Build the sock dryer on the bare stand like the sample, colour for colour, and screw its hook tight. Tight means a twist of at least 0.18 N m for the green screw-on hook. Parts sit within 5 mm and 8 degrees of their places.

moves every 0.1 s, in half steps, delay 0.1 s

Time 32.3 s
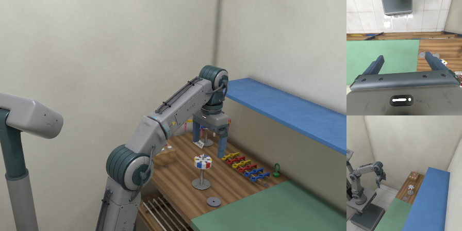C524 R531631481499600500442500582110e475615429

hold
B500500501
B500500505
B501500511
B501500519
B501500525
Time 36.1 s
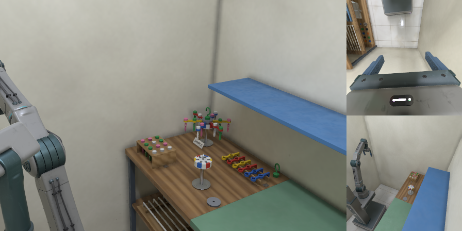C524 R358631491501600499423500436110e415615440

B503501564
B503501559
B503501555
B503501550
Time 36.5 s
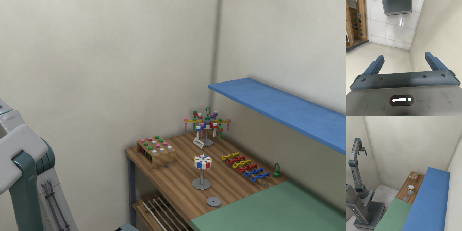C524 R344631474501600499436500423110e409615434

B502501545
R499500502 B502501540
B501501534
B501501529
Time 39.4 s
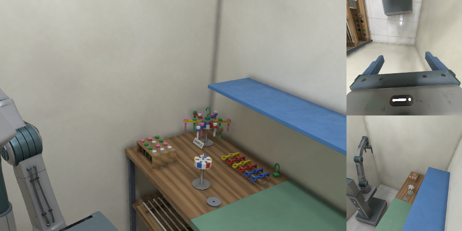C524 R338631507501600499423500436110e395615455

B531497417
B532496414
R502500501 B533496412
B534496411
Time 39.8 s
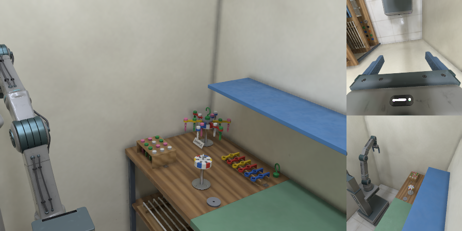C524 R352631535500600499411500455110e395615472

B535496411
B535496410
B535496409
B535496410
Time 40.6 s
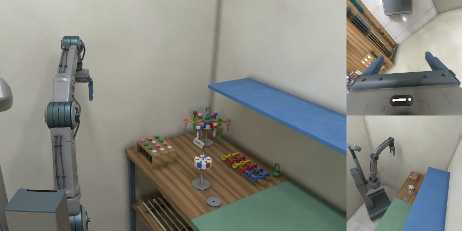C524 R403631584500600499400500505110e410615507

B535496411
B535496412
B534496414
B533496417
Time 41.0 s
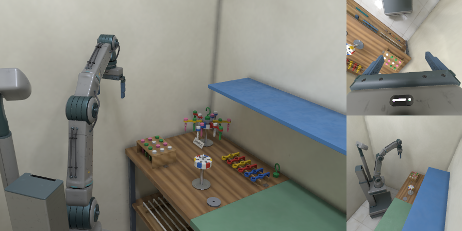C524 R437631596500600499405500531110e423615521

B532496419
B531496422
B530496425
B529497429
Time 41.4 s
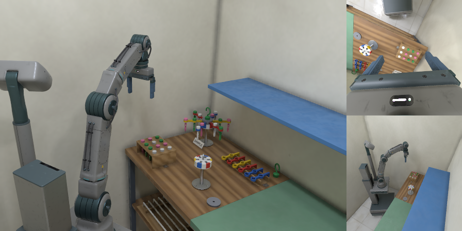C524 R470631600499600499415500553110e439615530

R500500500 B527497434
B526497437
B524497440
B523497446
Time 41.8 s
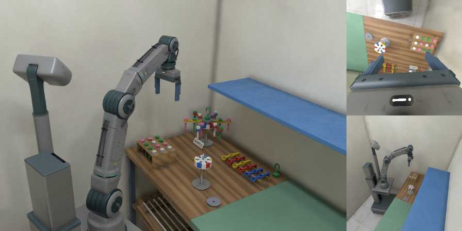C524 R499631597499600499428500570110e454615535

B521498451
B519498455
B517498459
B516498462
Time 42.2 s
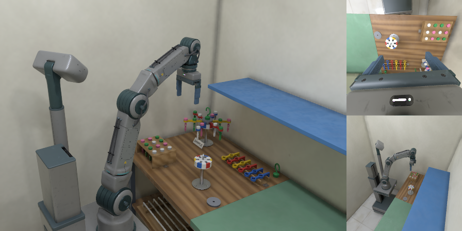C524 R521631590499600500440500580110e466615537

B514498467
R499500502 B512498472
B510499477
B508499480
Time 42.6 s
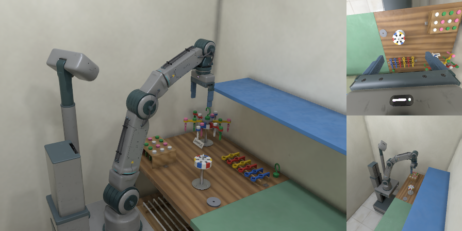C524 R534631584499600500449500586110e474615537

B505499485
R498500499 B503499489
B501499493
hold
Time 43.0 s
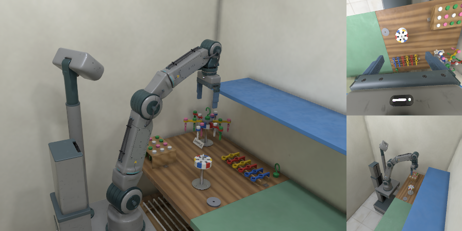C524 R539631582499600500453500588110e477615537

hold
hold
hold
hold
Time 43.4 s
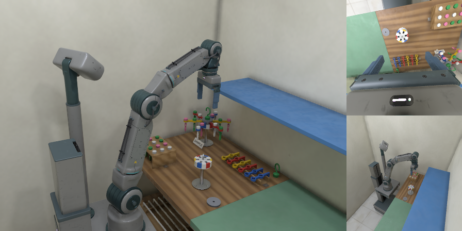C524 R539631582499600500453500588110e477615536

hold
hold
R503510503 B500500500
R507524506
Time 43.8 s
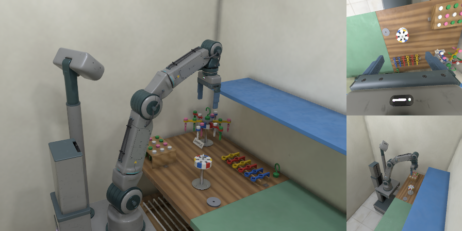C524 R539631581499600500454500589110e477615536

R513550512501500498500
R520572518503498497500
R526594525503498497500
R529606528501498496460
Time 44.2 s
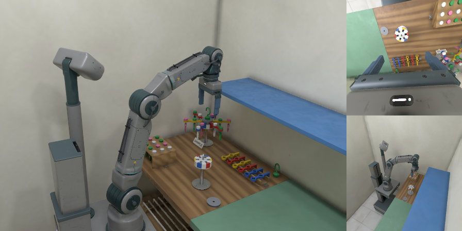C524 R542640583500600500453500588110e476614535

R529610530501500496460
R529610530504500495460
R529610528504498495460
R529610528504498495462
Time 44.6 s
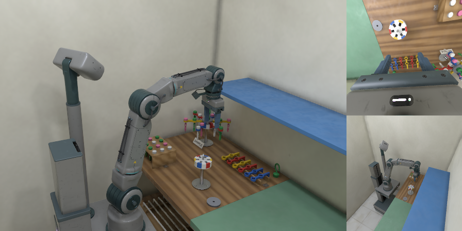C524 R547662589503600502453500588063e476614536

R529610528
R531608530503500497500
R532608533502498494500
R534606533502498494500
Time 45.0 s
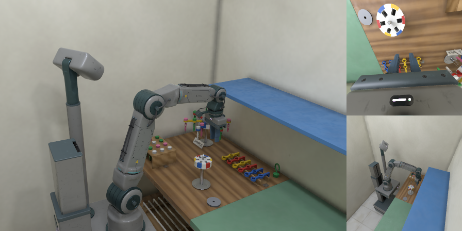C524 R553685595505600503452499588025e480616540

R538604539504498493500
R546598543504498493500
R555586554504498493500
R564568565505498491500
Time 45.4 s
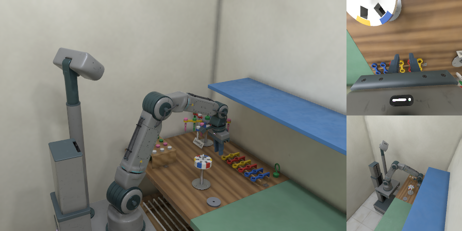C524 R561706602509599505451500587025e489621548

R573538576507498490500
R575508583508496488500
R575490590507496490500
R568486594505498491500
